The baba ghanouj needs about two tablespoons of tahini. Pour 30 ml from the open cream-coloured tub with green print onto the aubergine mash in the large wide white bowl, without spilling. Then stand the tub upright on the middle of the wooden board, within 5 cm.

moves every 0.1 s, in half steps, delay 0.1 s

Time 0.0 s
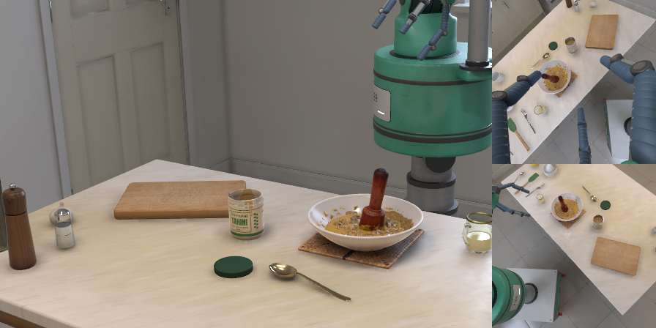C518 R574584703437573474436470571128e613446819

hold
R491502496499502498500
R475506490499506496500
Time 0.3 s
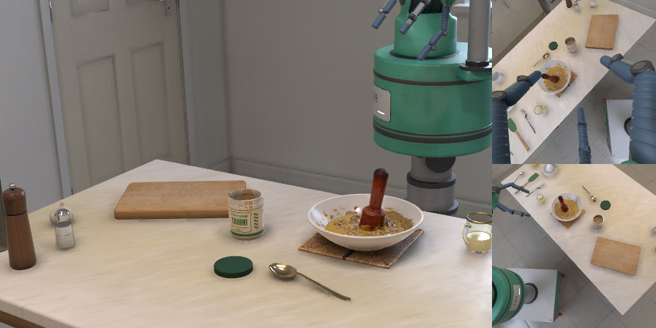C518 R574584703437574474436470571128e613446819

R454514481497512495500
R433524472496516491500
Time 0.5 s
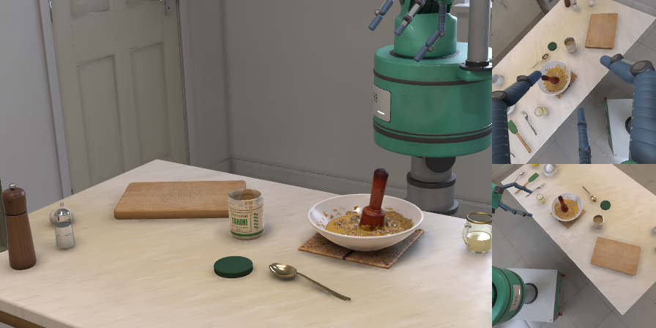C518 R569585702438575476438472574128e613446816

R418532463493520489500
R409538460491524488500
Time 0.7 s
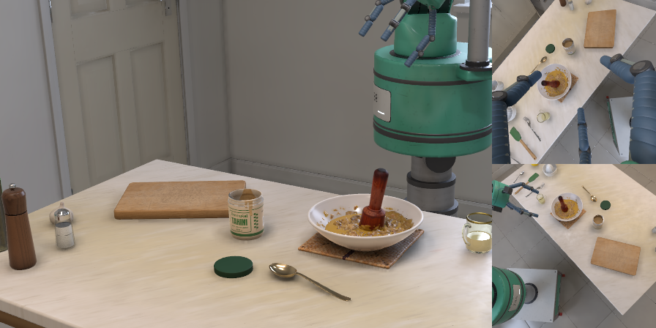C518 R561589698440577479443476578128e612447809

R407544460490524486500
R407548458488524487500
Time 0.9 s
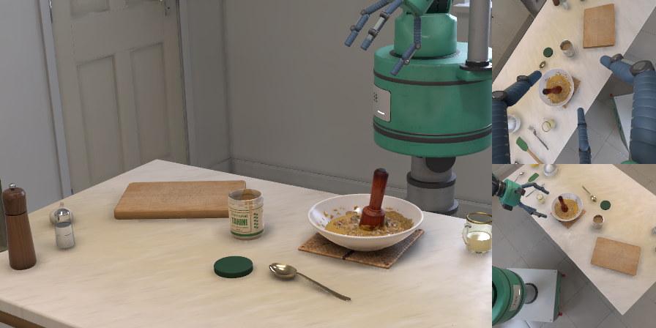C518 R551593694442579482449482584128e609449801

R407552460489524488500
R411554461487524489500
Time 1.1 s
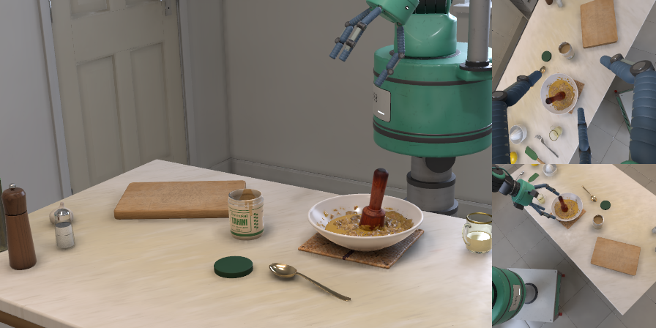C518 R541599689444582484456487589128e605451792

R411556461486524487500
R411558461486524487500
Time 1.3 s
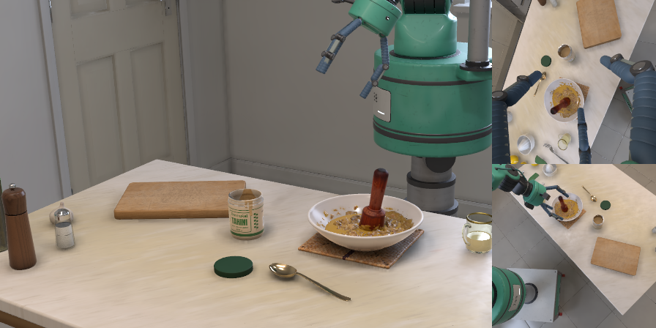C518 R532604686447584485463494593128e600454784

R413562460487524489500
R416564462487524489500
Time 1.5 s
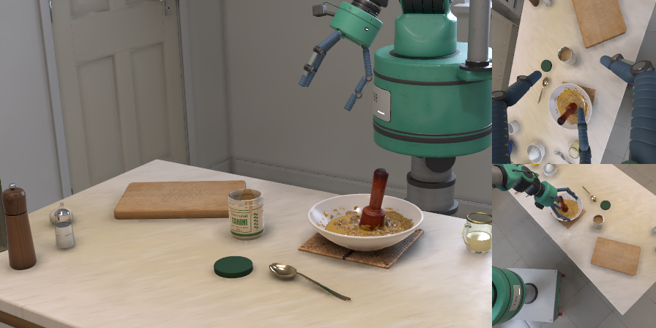C518 R523611681450585486472499596128e594458776

R418566463486524487500
R420570463486524487500
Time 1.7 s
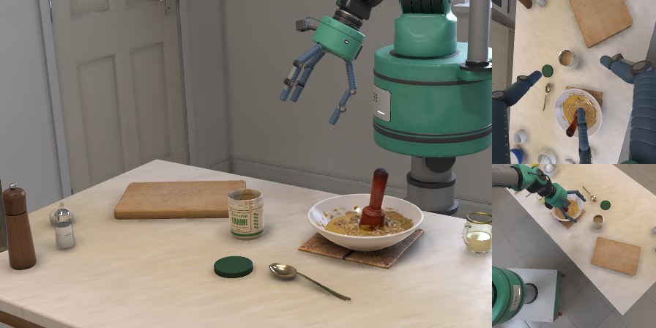C518 R515618678453587487480504598128e587463769

R423572464484524488500
R425576464484524488500
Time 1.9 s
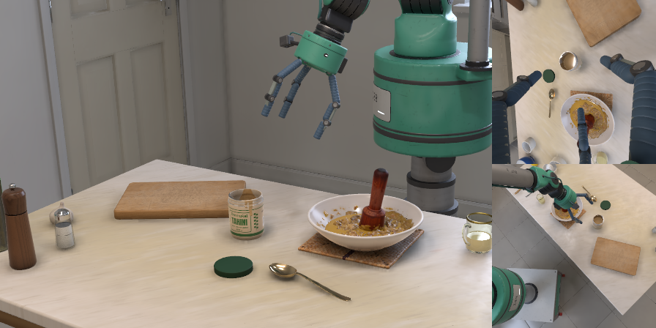C518 R507626674456589487489510599128e580468762

R429574467487524489500
R437572471487522489500
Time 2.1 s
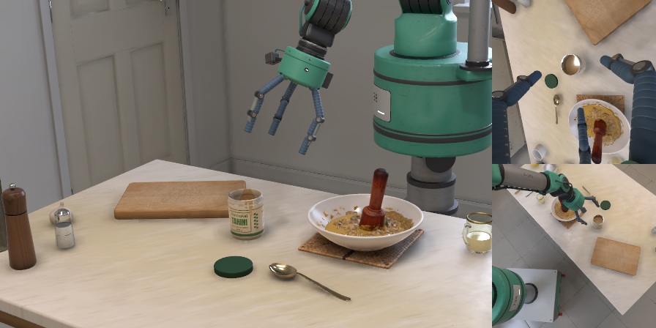C518 R499633671459590486499514599128e573474756

R453560477490516492500
R467542484490512494500
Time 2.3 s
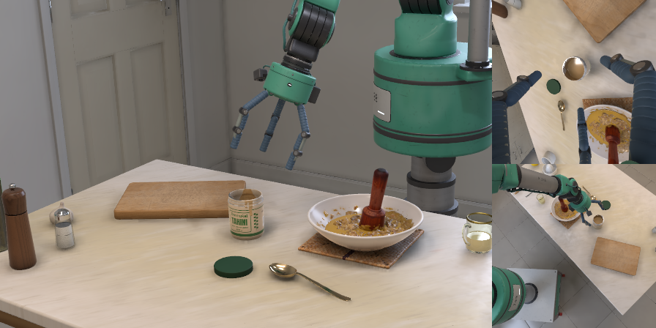C518 R493640668462591486506518598128e568479752

R483524490
hold
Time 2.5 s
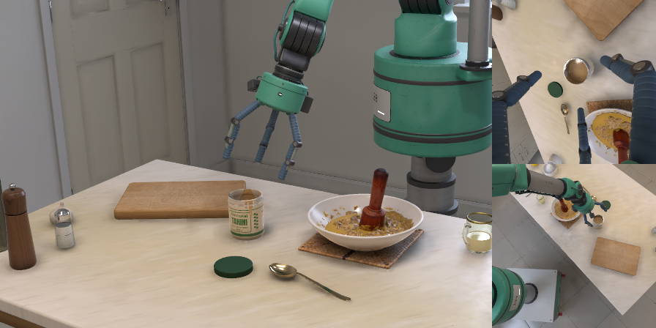C518 R491643667463592485509520598128e566481751

hold
R502498499500500500500
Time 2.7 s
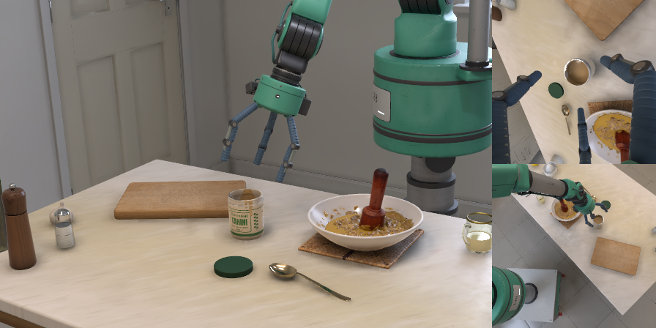C518 R491643667462591485509520598128e566481751

hold
hold
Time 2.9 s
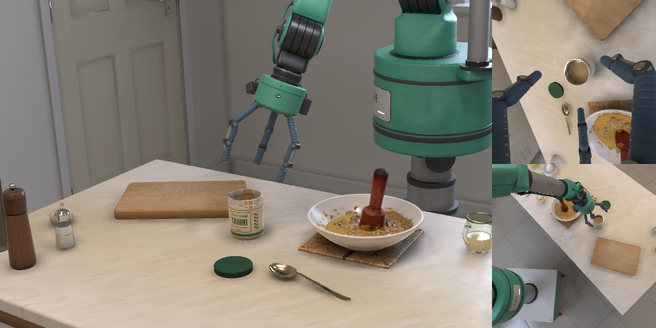C518 R491643667463592485509520598128e566481751

R500502500
R493512498
R486528495
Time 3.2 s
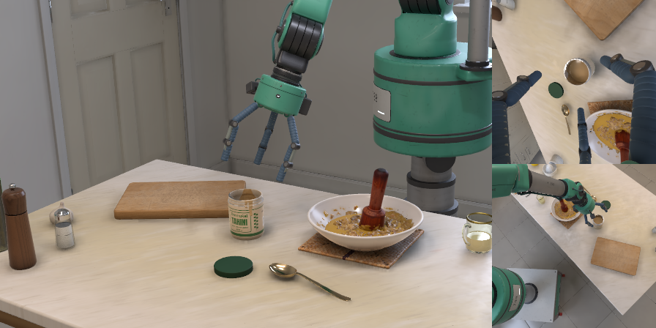C518 R491644667463592485509520598128e565482750

R480550495
R476564494
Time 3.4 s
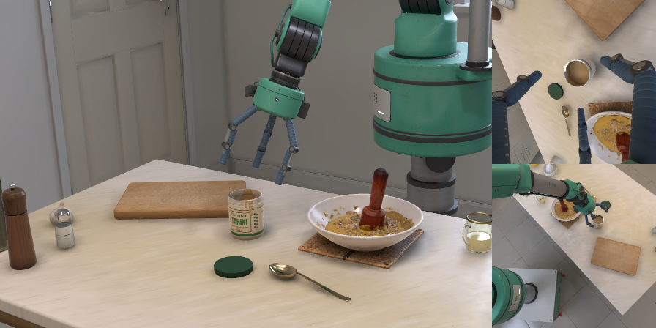C518 R489647666463592485509520598128e563485748

R478574493
R480572493498502501500
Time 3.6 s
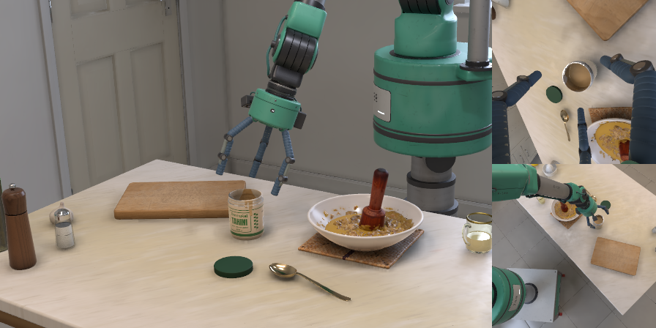C518 R487655666463592485509520598128e560491745

R487556497
R491538498
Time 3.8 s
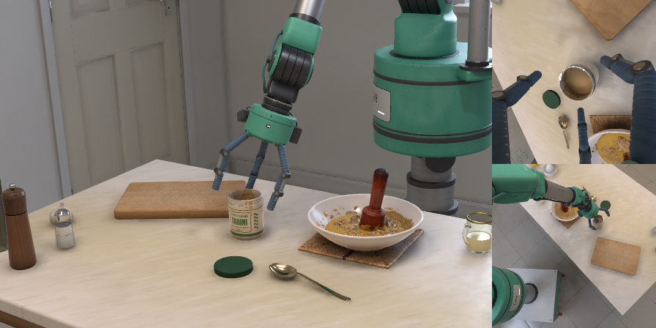C518 R485662665463592485510520597128e557496743

R498518499
hold
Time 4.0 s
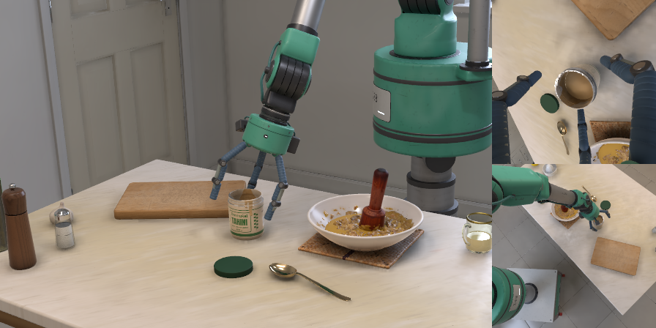C518 R484666665463592485510520597128e557498742

hold
R500496500500498500460
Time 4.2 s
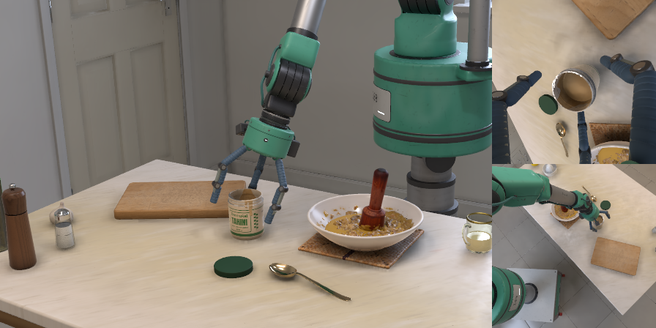C518 R484666665463591485510520597128e557498742

R500500500500500500460
R500498500500500500460
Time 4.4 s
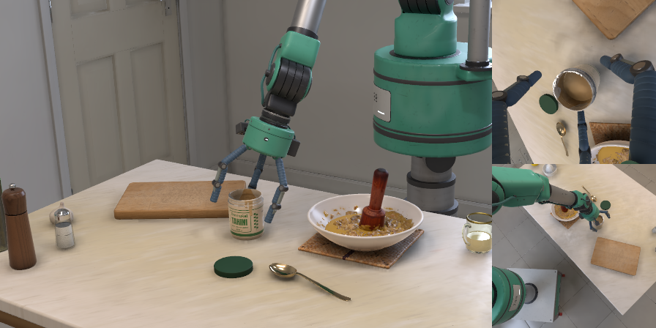C518 R484666665463592485510520597128e557498742

R500498500
hold
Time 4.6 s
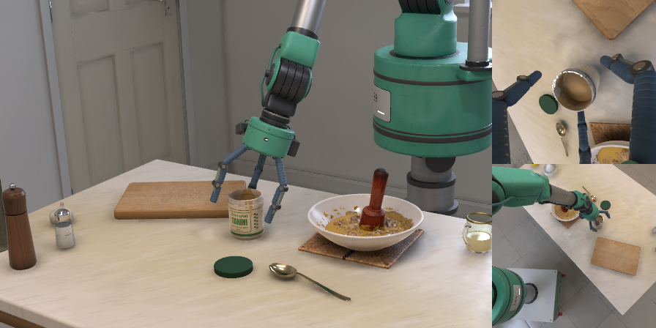C518 R484666665463591485510520597121e557498742

R500500500500500500460
R500500500500500500460
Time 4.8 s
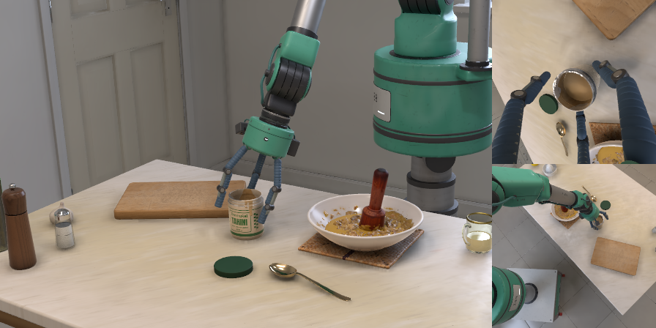C518 R484666665463592485510520597088e557498742

R500500500500500500460
R500500500500500500490
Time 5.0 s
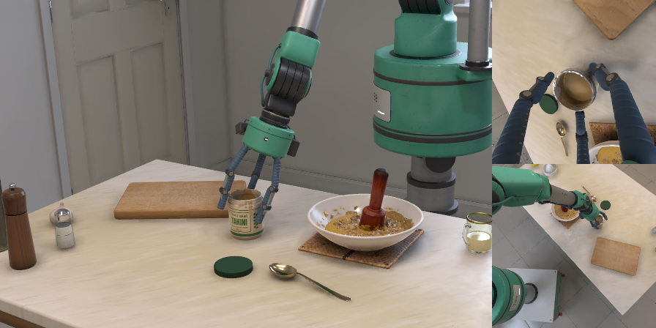C518 R484666665463592485510520597082e557498742

R500500500500500500490
R500500500500500500490
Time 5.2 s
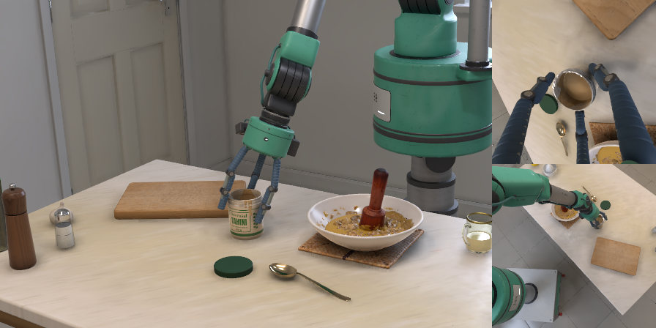C518 R484666665463592485510520597081e557498742

R500500500500500500490
hold
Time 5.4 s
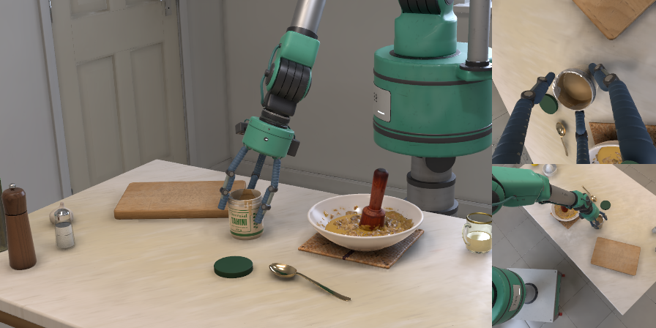C518 R484666665463592485510520597081e557498742

hold
hold
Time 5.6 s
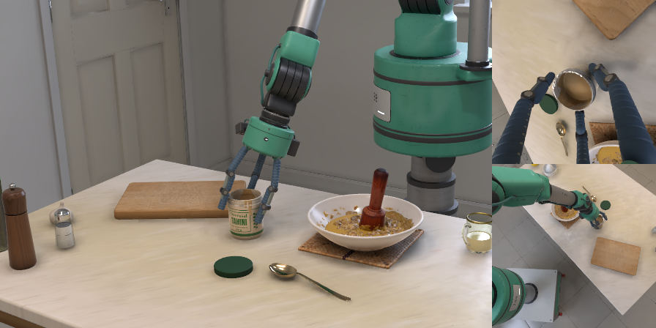C518 R484666665463592485510520597081e557498742

hold
R500484500500496500500
R502468499500492500500
R505442497498488501500
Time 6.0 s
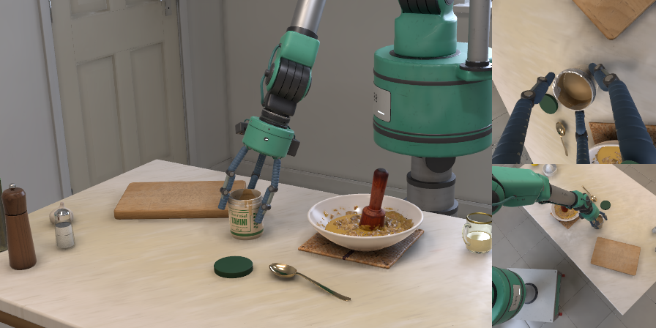C518 R484664665463591484508520598081e557496743

R514426496500484500500e520446528
R529408491500478500500
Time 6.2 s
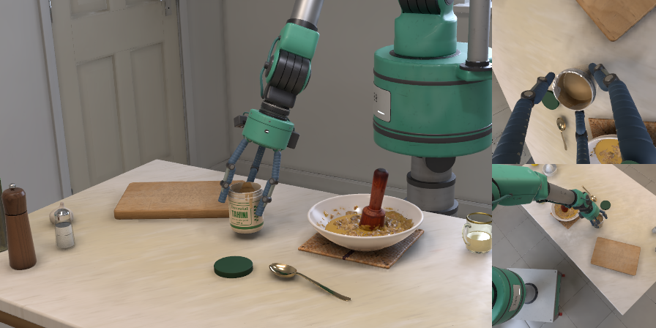C518 R485658665464591482503521598081e559490746

R546404486502472499500
R560420484507470502500
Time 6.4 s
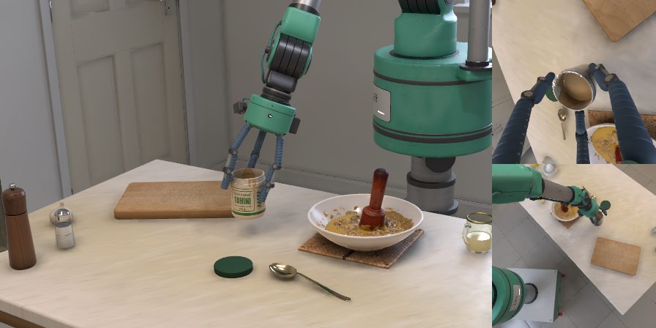C518 R488648664465591479495521598081e563482749

R566440485514470505500
R566462485520472507500
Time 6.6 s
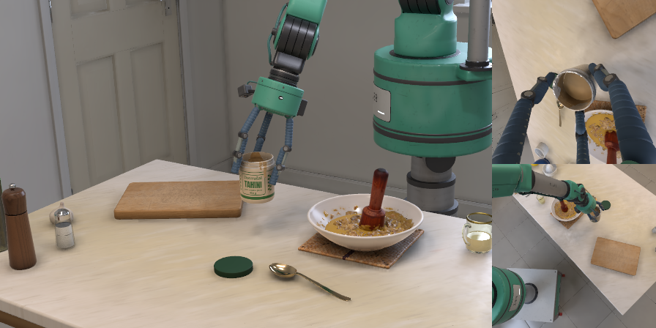C518 R495641662466591478484518597081e567477751

R562478486525474510500
R559488489528478511500
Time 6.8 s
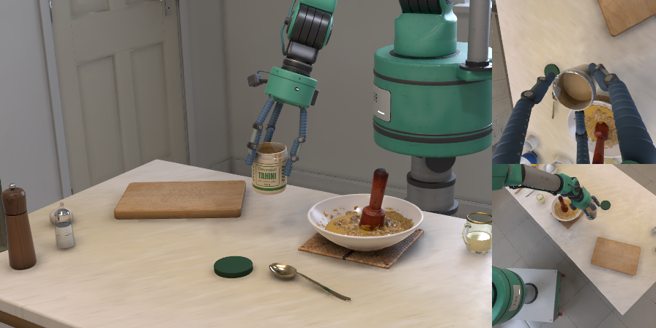C518 R502637660465592482474509596081e571476749

R557494489526478514500
R551500491527480516500
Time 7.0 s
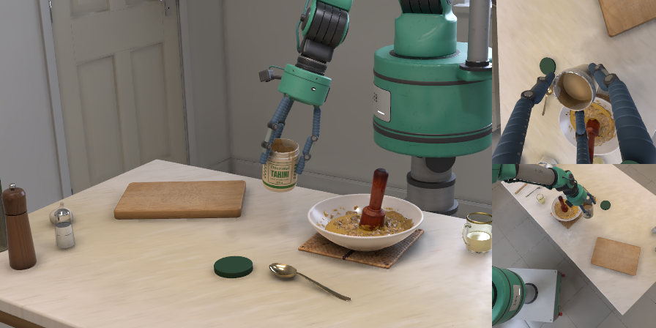C518 R508636659462592488466498594081e576476746

R549504491525480516500
R547506490525480518500
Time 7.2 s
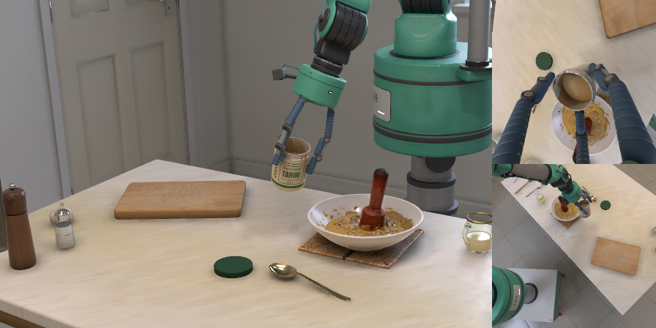C518 R513637658458590494460487591081e580478743

R545510490526480520500
R541512491524482521500
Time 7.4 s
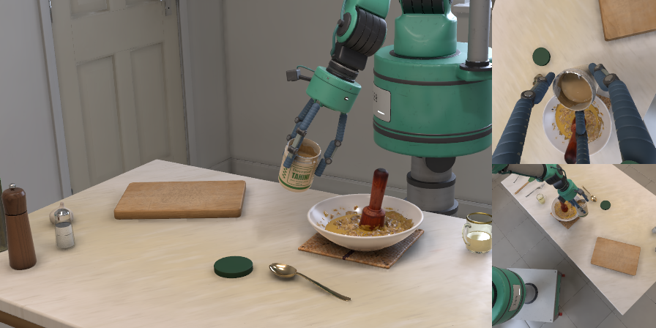C518 R518638657452588499454476586081e584480739

R539512492524484521500
R533510493520486520500
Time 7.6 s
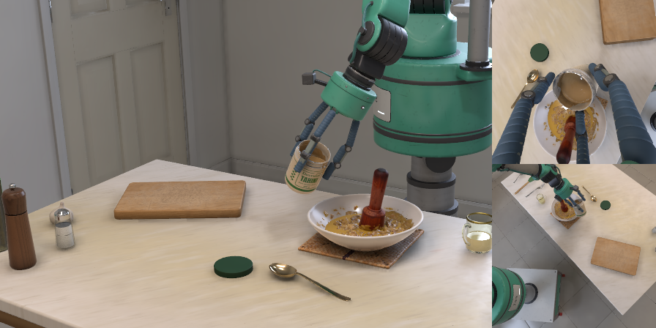C518 R522639656446584503451466580081e588483735

R529512492517486516500
R520510497511490512500
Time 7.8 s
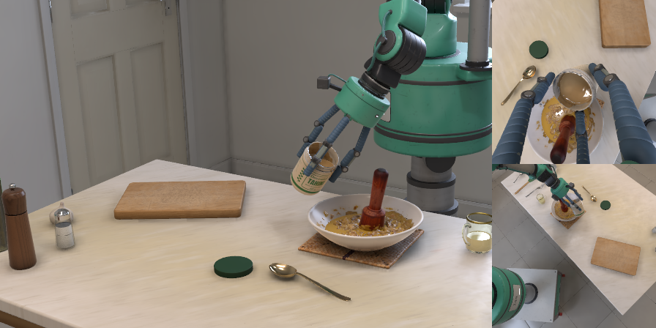C518 R525640655440580506450457575081e591486732

R512506499508494508500
hold
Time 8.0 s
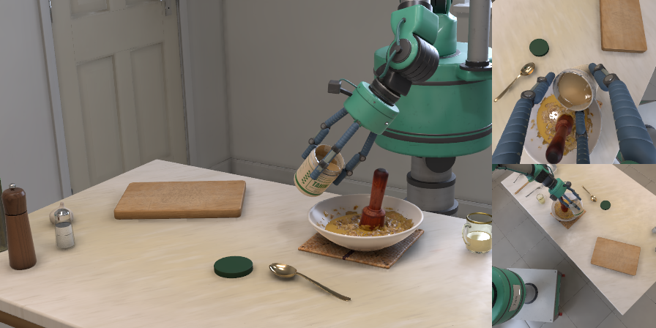C518 R527642655437577507449452571081e592487730

R502498499
R500498500500500500500
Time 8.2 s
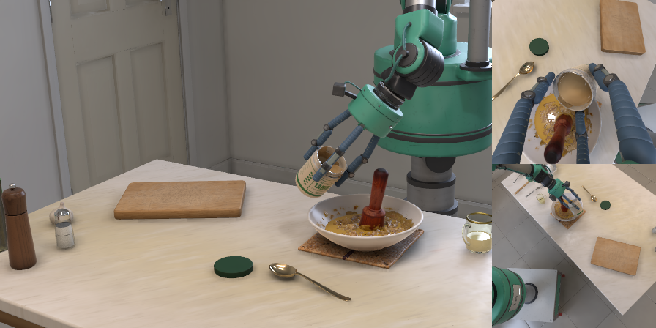C518 R528642655436576507449450570081e593488730

hold
hold
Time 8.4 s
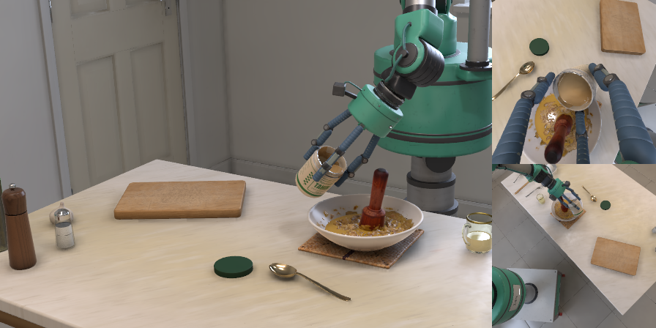C518 R528642655436576507449450570081e593488730

hold
hold
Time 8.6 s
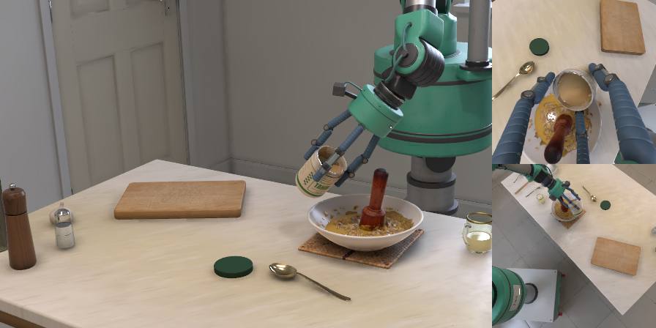C518 R528642655436576507449450570081e593488730

hold
hold
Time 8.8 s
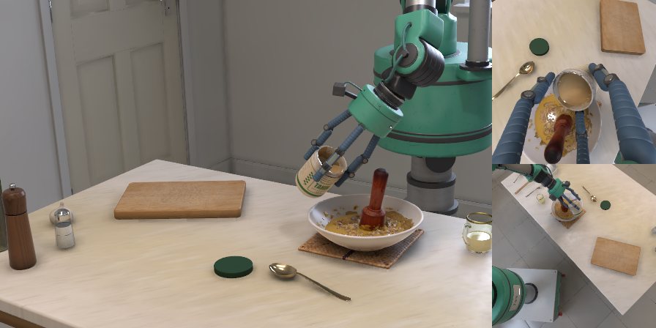C518 R528642655436576507449450570081e593488730

hold
hold
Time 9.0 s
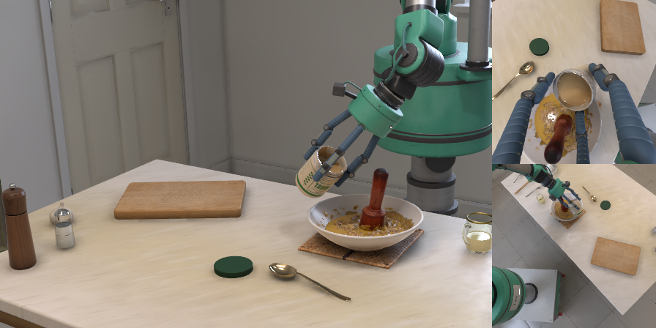C518 R528642655436576507449450570081e593488730

hold
hold
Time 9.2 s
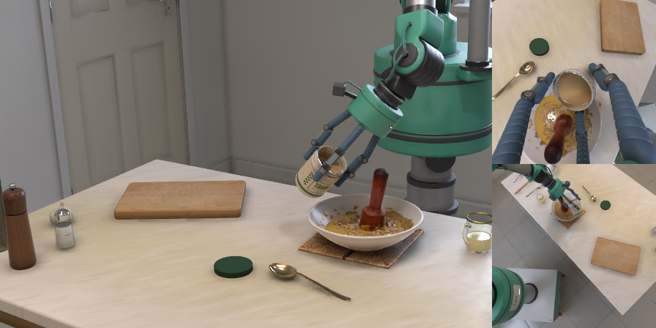C518 R528642655436576507449450570081e593488730

hold
hold
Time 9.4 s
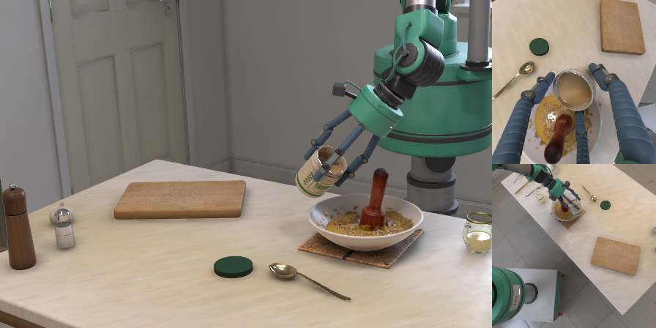C518 R528642655436576507449450570081e593488730

hold
hold
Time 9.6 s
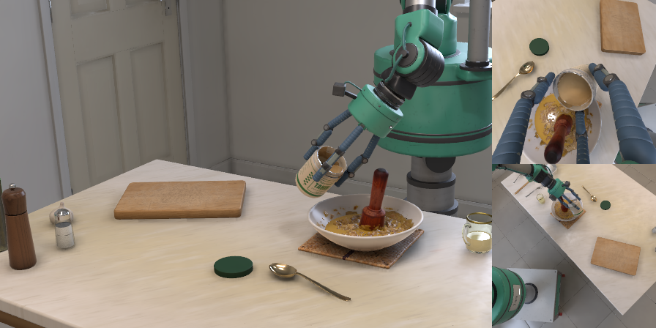C518 R528642655436576507449450570081e593488730

hold
hold
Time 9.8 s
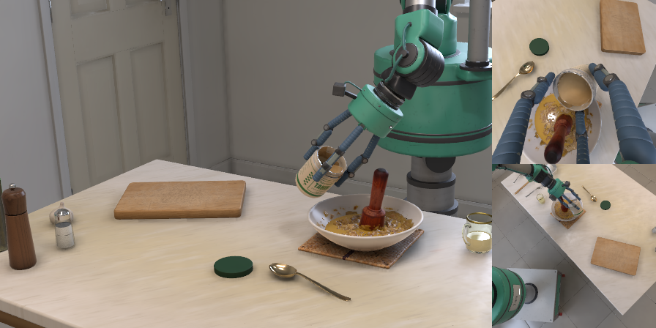C518 R528642655436576507449450570081e593488730

hold
hold
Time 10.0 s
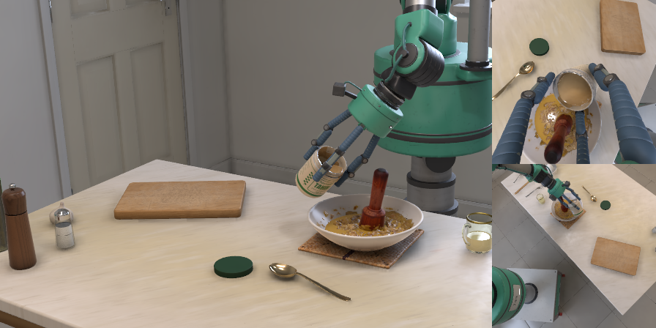C518 R528642655436576507449450570081e593488730

hold
hold
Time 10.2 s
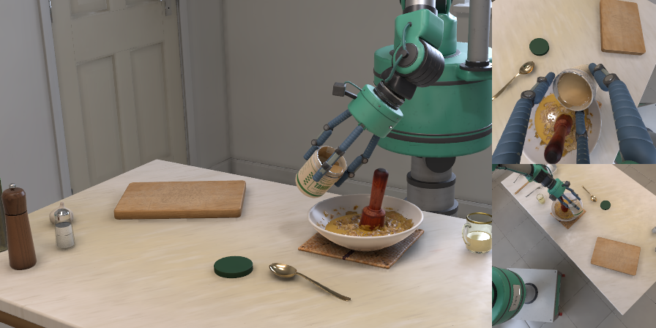C518 R528642655436576507449450570081e593488730

hold
hold
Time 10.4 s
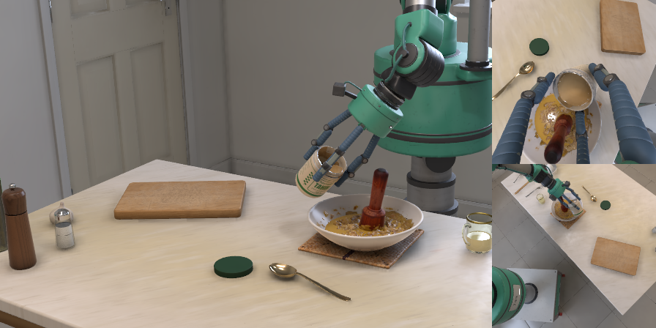C518 R528642655436576507449450570081e593488730

hold
hold
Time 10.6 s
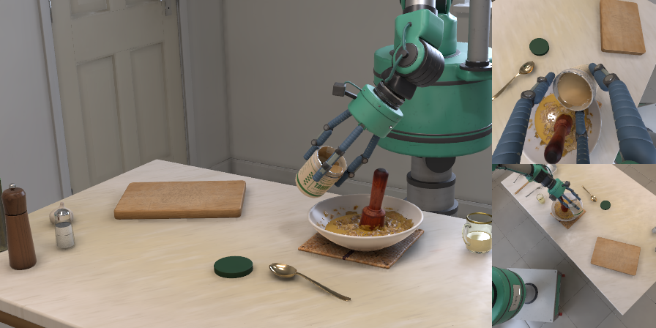C518 R528642655436576507449450570081e593488730

hold
hold
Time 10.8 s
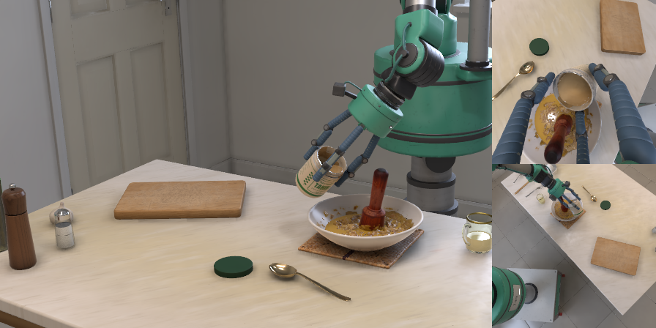C518 R528642655436576507449450570081e593488730

hold
R500496500503500503500
